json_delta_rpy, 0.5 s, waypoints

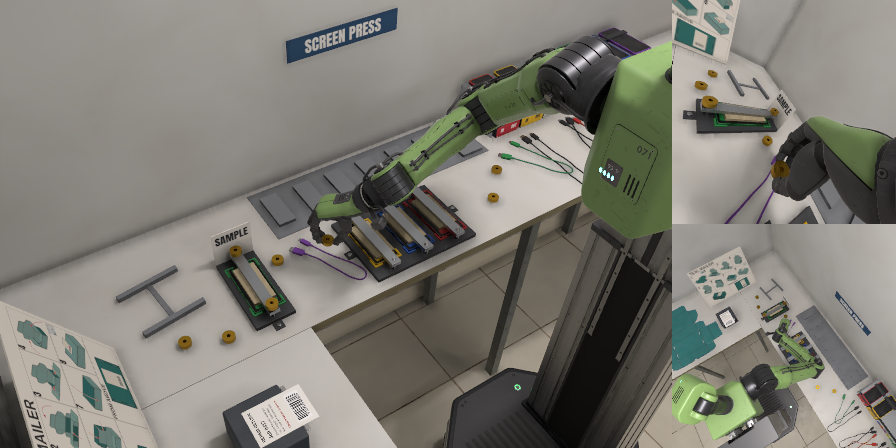R 389 -443 86, 7 -12 -99, 67 -73 14, 20, tips 15 30 124, 24 65 126, 6 64 125, -10 43 56. Base. Camera 899 438 1128, -37 -61 -70, -85 52 -1

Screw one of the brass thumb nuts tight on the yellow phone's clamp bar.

{"arm": {"position": {"x": -71.3, "y": 61.7, "z": -5.0}, "rotation": {"roll": 3.2, "pitch": 3.0, "yaw": 21.0}, "grip": 0.05, "thumb": {"thumb_x": 1.4, "thumb_y": 10.7, "thumb_z": -2.8}, "index": {"index_x": -1.2, "index_y": -7.8, "index_z": -2.0}, "middle": {"middle_x": -0.1, "middle_y": -3.6, "middle_z": -1.2}, "ring": {"ring_x": 0.0, "ring_y": 0.0, "ring_z": -0.1}}}
